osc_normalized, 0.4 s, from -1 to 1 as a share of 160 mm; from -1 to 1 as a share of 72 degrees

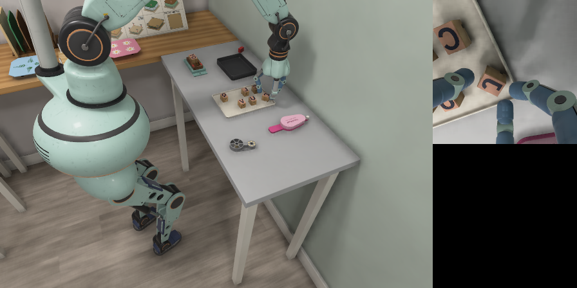R 456 -274 839, 0 0 -100, 27 -96 0, 31, tips 0 -43 147, 12 7 147, -11 7 147. Base. Camera -283 -737 1469, 48 49 -73, 71 -70 1

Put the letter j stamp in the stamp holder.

[0.002, -0.001, -0.068, 0.000, 0.000, 0.000, 0.56, 0.000, 0.000, 0.000, 0.000, 0.000, 0.000, 0.000, 0.000, 0.000, 0.000, 0.000, 0.000]
